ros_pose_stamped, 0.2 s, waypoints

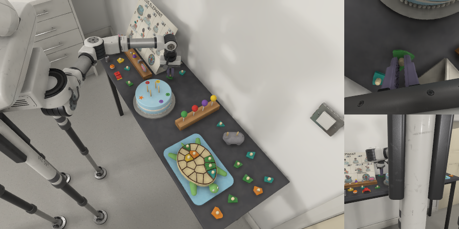R 712 359 820, 0 -1 -100, -98 20 -1, 11. Base. Camera 567 -597 1828, 9 56 -83, 99 -16 0
pose: {position: {x: 0.7122, y: 0.3589, z: 0.8204}, orientation: {x: 0.634, y: -0.773, z: 0.006, w: 0.002}}
gripper: {position: 0.0109}
base: {forward: 0.0000, left: 0.0000, turn_left: 0.000}

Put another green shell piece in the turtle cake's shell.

pose: {position: {x: 0.7230, y: 0.3126, z: 0.8544}, orientation: {x: 0.651, y: -0.759, z: 0.006, w: 0.002}}
gripper: {position: 0.0000}
